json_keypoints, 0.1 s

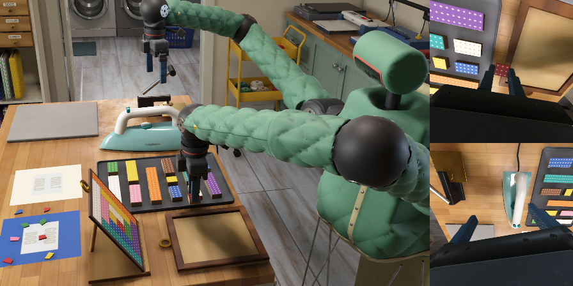R 528 -568 1135, 0 0 -100, 0 100 0, 110. L 606 -107 966, 1 -1 -100, 26 97 -1, 28. Camera 1068 863 1669, -42 -78 -46, -89 46 3
{"right": {"points": [527.9, -568.0, 1254.8, 527.7, -632.7, 1134.6, 527.8, -502.7, 1134.9]}, "left": {"points": [605.0, -106.1, 1085.6, 612.0, -84.0, 965.4, 599.5, -130.7, 965.8]}}

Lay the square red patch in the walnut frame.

{"right": {"points": [527.7, -567.8, 1254.9, 527.5, -632.7, 1134.8, 527.6, -502.7, 1134.9]}, "left": {"points": [601.8, -54.3, 1086.3, 607.3, -35.8, 966.2, 597.0, -74.4, 966.4]}}
